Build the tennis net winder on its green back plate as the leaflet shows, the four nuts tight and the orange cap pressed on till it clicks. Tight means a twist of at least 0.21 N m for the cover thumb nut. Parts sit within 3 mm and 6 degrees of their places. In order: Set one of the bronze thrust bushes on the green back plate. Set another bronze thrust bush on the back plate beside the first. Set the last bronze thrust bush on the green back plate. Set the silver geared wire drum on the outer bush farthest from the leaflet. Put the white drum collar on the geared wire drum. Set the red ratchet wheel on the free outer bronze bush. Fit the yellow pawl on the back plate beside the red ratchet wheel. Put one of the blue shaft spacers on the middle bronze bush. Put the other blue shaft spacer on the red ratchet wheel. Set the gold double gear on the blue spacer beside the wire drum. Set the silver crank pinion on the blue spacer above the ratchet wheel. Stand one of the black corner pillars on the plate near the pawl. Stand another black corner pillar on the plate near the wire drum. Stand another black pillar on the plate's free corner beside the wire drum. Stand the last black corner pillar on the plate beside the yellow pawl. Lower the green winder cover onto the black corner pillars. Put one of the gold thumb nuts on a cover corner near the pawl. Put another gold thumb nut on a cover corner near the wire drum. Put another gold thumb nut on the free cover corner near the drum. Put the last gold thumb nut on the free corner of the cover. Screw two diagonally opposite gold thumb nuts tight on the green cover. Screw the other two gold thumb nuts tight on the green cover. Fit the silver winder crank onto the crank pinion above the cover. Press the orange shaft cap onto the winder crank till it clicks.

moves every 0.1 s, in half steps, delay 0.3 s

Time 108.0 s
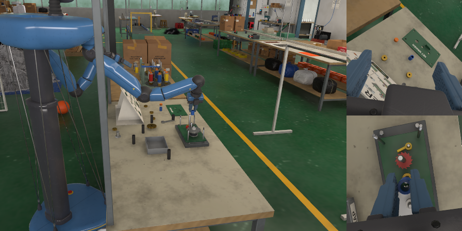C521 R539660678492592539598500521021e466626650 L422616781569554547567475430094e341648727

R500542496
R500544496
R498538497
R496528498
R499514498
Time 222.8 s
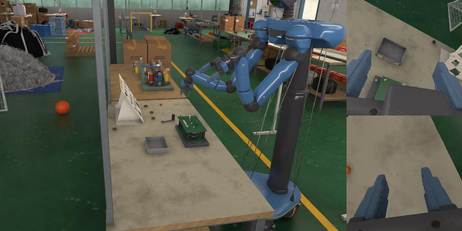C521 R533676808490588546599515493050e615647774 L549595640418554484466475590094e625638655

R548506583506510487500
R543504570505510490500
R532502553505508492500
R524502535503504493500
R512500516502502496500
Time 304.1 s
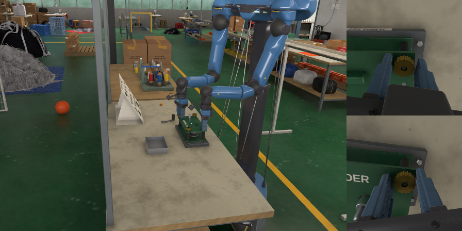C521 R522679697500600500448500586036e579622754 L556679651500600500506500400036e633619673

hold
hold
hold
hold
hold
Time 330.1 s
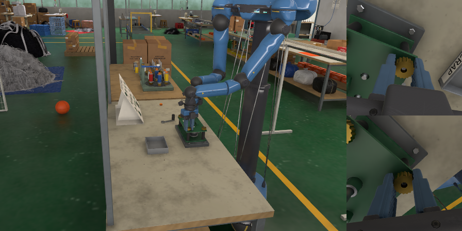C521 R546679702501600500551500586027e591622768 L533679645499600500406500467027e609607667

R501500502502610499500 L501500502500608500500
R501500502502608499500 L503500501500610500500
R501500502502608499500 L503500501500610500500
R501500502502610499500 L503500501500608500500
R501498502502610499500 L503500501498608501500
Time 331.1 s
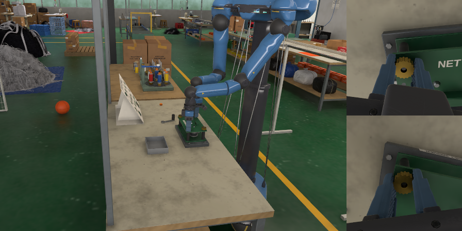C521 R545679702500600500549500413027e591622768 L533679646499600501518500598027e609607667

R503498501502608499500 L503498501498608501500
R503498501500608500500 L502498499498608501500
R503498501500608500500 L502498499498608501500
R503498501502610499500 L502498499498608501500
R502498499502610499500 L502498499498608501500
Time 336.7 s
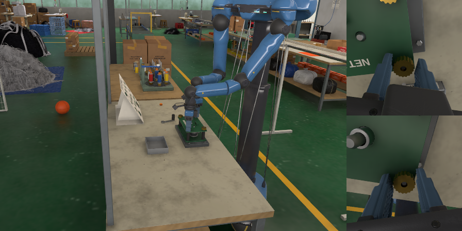C521 R546679703500600500439500579036e591622768 L533679645499600500495500400036e609607667

R500500500500500500464 L500500500500502500464
hold
hold
L500498500
hold
hold
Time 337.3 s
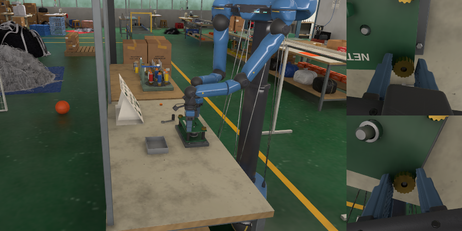C521 R546679703500600500432500573036e591622768 L533679646499600500504500400034e609607667

R500500500500526500500 L500498500500524500500
R500500500500570500500 L500498500500568500500
R500500500500598500500 L500498500500600500500
R500500500500606500500 L500498500500608500500
R500500500500608500500 L500498500500608500500
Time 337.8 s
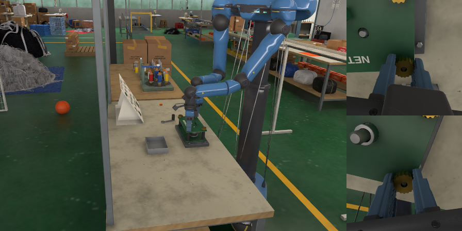C521 R546679703500600500444500583027e591622768 L533679646499600500489500401027e609607667

R500500500500610500500 L500498500498608501500
R500498500500608500500 L500498500498608501500
R498498501500608500500 L500498500500608500500
R499498503500610500500 L500498500500608500500
R499498503502610499500 L500498500498610501500
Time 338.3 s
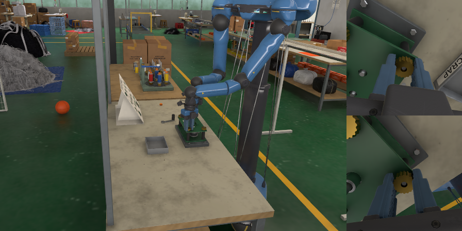C521 R546679702500600500542500591027e591622768 L533679645499600500409499458027e609607667

R501498502502608499500 L500498500498610501500
R501498502500608500500 L502498499498608501500
R501498502500608500500 L502498499498608501500
R501498502502608499500 L502498499498608501500
R501498502502608499500 L502498499500608500500
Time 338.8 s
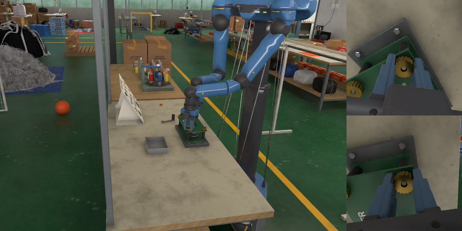C521 R545679702500600500600500509027e591622768 L533679646499600500418499557027e609607667

R502498503502610499500 L502498499499608498500
R502498503500610500500 L502498499497610499500
R502498503502608499500 L502498499498610501500
R503498501502608499500 L502498499498608501500
R503498501500608500500 L502498499498608501500
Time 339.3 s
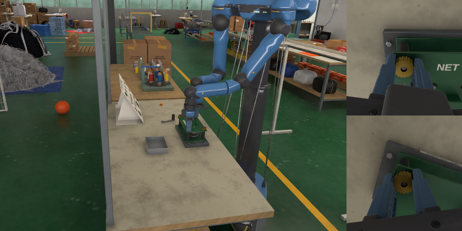C521 R545680702500600500558500419027e591622768 L533679646500600501508499600027e609607667

R503498501500608500500 L502498499498608501500
R503498501502608499500 L502496499498608501500
R503498501502610499500 L502496499498610501500
R503498501502610499500 L502496499498610501500
R503498501502608499500 L502496499498608501500
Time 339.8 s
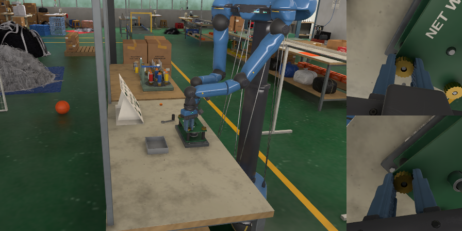C521 R545680703500600500460500409027e591622768 L533679646500600501590500544026e609607667

R502498499502608499500 L502496499498608501500
R502498499502608499500 L502496499498608501500
R502498499500608500500 L500496500498608501500
R502498499500584500500 L500496500500584500500
R502498499500540500500 L500496500500540500500
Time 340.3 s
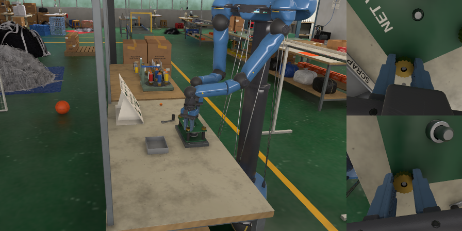C521 R545680703501600500401501489027e591622768 L533679646500600500583500444026e609607667

hold
hold
R502498499500500500500
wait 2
L500494500
hold
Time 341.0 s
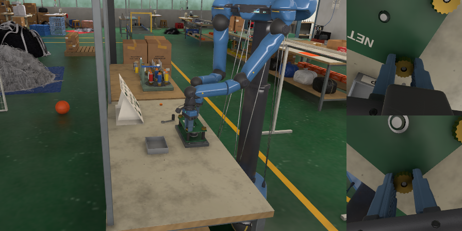C521 R546680703501600500407501537027e591622768 L533679646500600500547500412026e609607667

hold
R500498500500500500514 L500494500501500502515
R500498500500500500509 L500494500501500502510
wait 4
R500500500500474500500 L503502501499476498500
R500498500500430500500 L502502499500432500500
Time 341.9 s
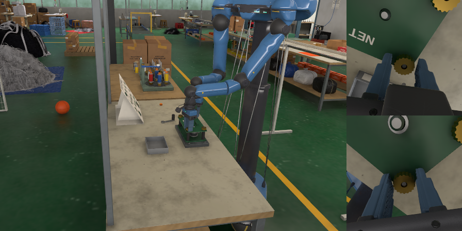C521 R545679703501600500407501538036e591622768 L532678645499600500547501412036e609607667

R502498499500400500500 L500500500500402500500
R502500499500392500500 L501500502500392500500
R501500502500392500500 L501498502500390500500
R501500502500392500500 L502500499502392499500
R500500500500392500500 L500500500502392499500
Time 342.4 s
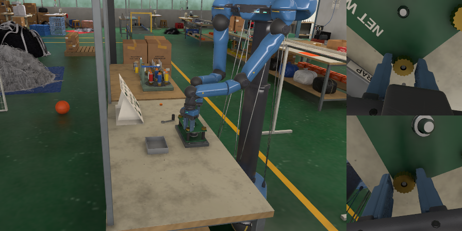C521 R546679702501600500400501493036e591622768 L533679645499600500581501441036e609607667

R500500500499392498500 L500498500500392500500
R500498500499392498500 L500498500500392500500
R500498500500392500500 L500500500500392500500
R500500500500392500500 L500500500500392500500
R500500500500392500500 L501500502500392500500
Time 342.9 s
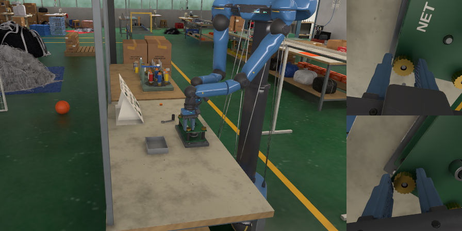C521 R546679702501600500456500410036e591622768 L533678645500600500592500540036e609607667

R500498500500392500500 L500500500500390500500
R500498500500390500500 L500498500501390502500
R500500500499392498500 L500498500501392502500
R501500502499392498500 L502500499502392499500
R501500502500392500500 L500500500502392499500
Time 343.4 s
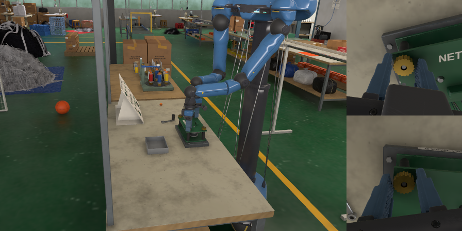C521 R546679702500600500555500417036e591622768 L533679646500600500511500599036e609607667

R500500500498392501500 L500500500500392500500
R500500500498392501500 L501498502500392500500
R500498500500392500500 L501498502500392500500
R500498500500390500500 L500500500500392500500
R500500500500390500500 L500500500501392502500
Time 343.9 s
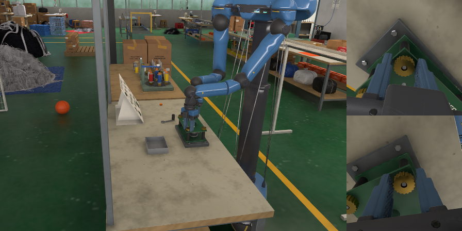C521 R546679703501600500600499506036e591622768 L533679645500600500420500560036e609607667

R500500500500392500500 L500500500501392502500
R500500500500392500500 L500500500500392500500
R500500500500392500500 L500498500500390500500
R500500500498392501500 L500498500500392500500
R501498502497392499500 L500500500500392500500
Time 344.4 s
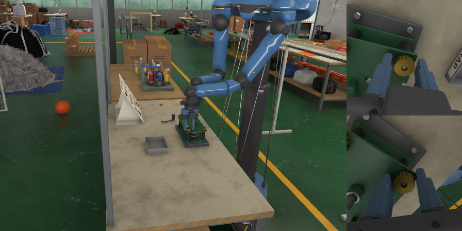C521 R545679703501600500545499589036e591622768 L533679646499600500408499461036e609607667

R501498502500392500500 L500500500501392502500
R500500500500416500500 L501500502501416502500
R502500499500460500500 L500500500500460500500
L500498500
hold
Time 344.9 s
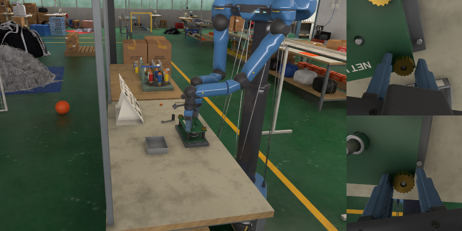C521 R546679703500600500446500584036e591622768 L533679646499600500487500401036e609607667

R500500500500502500464 L500500500500502500464
L500500500
R500498500500500500500
hold
hold
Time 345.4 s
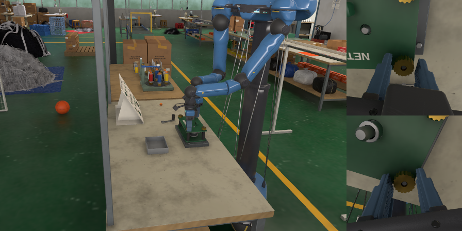C521 R546679703500600500432500573036e591622768 L533679646499600500504500400036e609607667

hold
R500498500500524500500 L500500500500524500500
R500498500500568500500 L500500500500568500500
R500498500500600500500 L500500500500598500500
R500498500500608500500 L500500500500608500500
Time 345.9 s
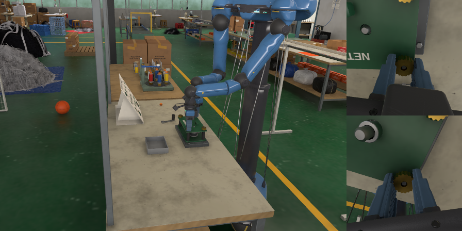C521 R546679703500600500432500573026e591622768 L533679646499600500504500400026e609607667

R500498500500608500500 L500498500500608500500
R500498500500608500500 L500498500498608501500
R500498500500608500500 L500498500498610501500
R498498501500608500500 L500498500498608501500
R499498503502610499500 L500498500498608501500
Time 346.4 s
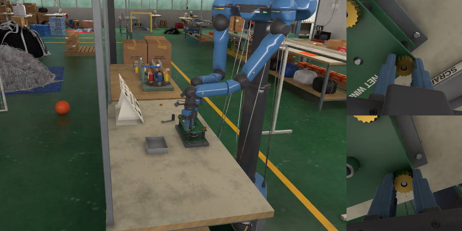C521 R546679702501600500512500599026e591622768 L533679646499600500427500432026e609607667

R499498503502610499500 L502498499498610501500
R499498503502608499500 L502498499498608501500
R501498502502608499500 L502498499498608501500
R501498502502608499500 L502498499498608501500
R501498502502608499500 L500498500498608501500
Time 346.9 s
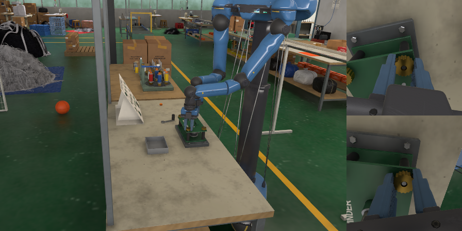C521 R546680702500600500592500539026e591622768 L533679646500600501404500529026e609607667

R502498503502608499500 L500498500498608501500
R502498503502610499500 L502498499498608501500
R502498503502610499500 L502498499498608501500
R502498503502608499500 L502498499498610501500
R503498501502608499500 L502498499498610501500
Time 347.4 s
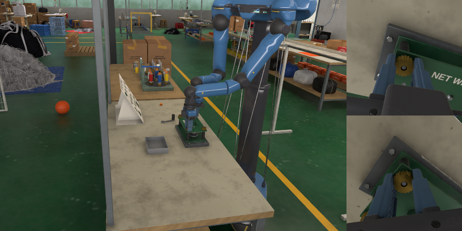C521 R545680702500600500581500441026e591622768 L533679646500600500477500597026e609607667

R503498501502608499500 L502498499498608501500
R503498501502608499500 L502498499498608501500
R503498501502610499500 L502498499498610501500
R503498501502608499500 L502498499498608501500
R503498501502608499500 L500498500498608501500
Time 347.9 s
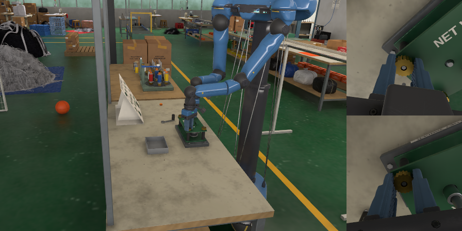C521 R545680702500600500489500401026e591622768 L533679646500600500572500569026e609607667

R503498501502608499500 L500498500498608501500
R502496499502608499500 L502498499499608503500
R502496499502608499500 L502498499499608503500
R502496499500608500500 L502498499498608501500
R502496499500584500500 L502498499500584500500
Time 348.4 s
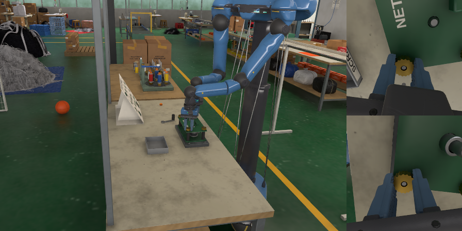C521 R545680703500600500409500459026e591622768 L533679646500600500596500472026e609607667

R502496499500540500500 L500496500500540500500
hold
hold
R502496499500500500515 L502496499500500500514
R502496499500500500510 L502496499500500500510
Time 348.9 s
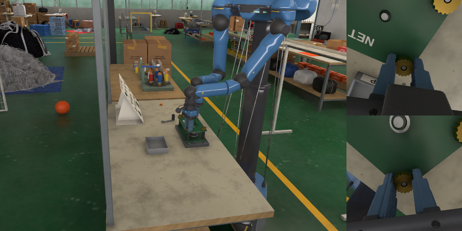C521 R546680703500600500407500537026e591622768 L533679646500600500547500412026e609607667

hold
hold
R500498500
hold
R501500502500492500500 L501502502500492500500
R501500502500454500500 L499502503500454500500
